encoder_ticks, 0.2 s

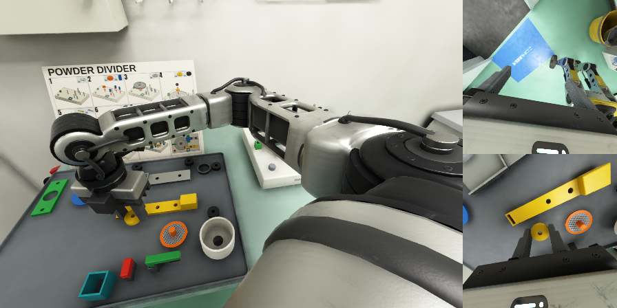R joints 78 28 -83 106 -100 94 -52, 400 -66 54, 0 0 -100, -77 -64 0, 34. L joints 73 117 -54 128 -71 101 -165, 215 440 197, 0 0 -100, 0 -100 0, 110. Torso joints 442. Base. Head -47 42. Camera 97 -61 422, 51 -55 -67, -73 -68 0
2940,2362,1107,3255,916,3123,1456,34,2873,3378,1438,3500,1241,3200,172,110,442,0,0,2048,1512,2525

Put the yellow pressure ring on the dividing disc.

2949,2457,1127,3331,945,3139,1437,22,2873,3378,1439,3501,1241,3200,172,110,442,0,0,2048,1512,2525
